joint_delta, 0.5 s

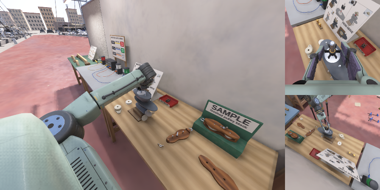R joints -97 104 77 101 -65 -72 121, 693 481 1041, 49 57 -65, 76 -65 0, 49. Torso joints 618. Base. Head 41 32. Camera 223 59 1369, 64 56 -53, 66 -75 0

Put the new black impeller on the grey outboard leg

R495480519517525512484492 B500500500 E500500
